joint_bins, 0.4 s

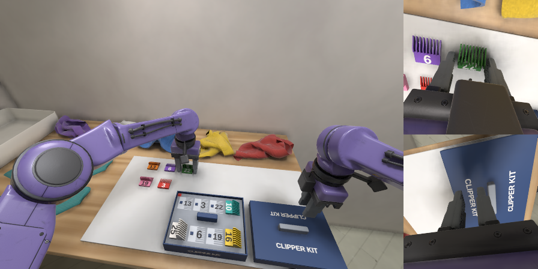R joints 126 80 70 128 -33 -123 12, 380 -300 92, 0 0 -100, -98 20 0, 23. L joints 114 -2 47 56 -18 -87 54, 603 18 20, 0 0 -100, -20 -98 0, 51. Torso joints 548. Base. Camera 137 -6 520, 80 -5 -59, -6 -100 0

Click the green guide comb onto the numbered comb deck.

128 128 128 128 128 128 128 61 130 128 129 127 130 125 129 96 128 128 128 128
